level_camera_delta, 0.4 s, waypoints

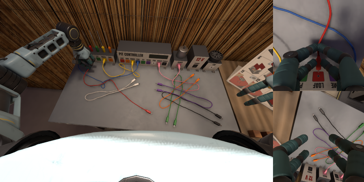R 416 330 146, 0 100 0, -95 0 -30, 40, tips 18 -28 131, 19 28 131, -19 28 131, -19 -28 131. L -307 499 440, 0 100 0, -99 -1 10, 0, tips 19 3 129, 19 -6 130, -19 -10 130, -19 11 131. Base. Head 0 63. Camera 543, 0 89 45, 100 0 0

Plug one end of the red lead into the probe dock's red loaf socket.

R500500500500500500499t500500500i500500500m500500500r500499500 L502502514501500500500t500467471i500546448m500548450r500451448 B500500500
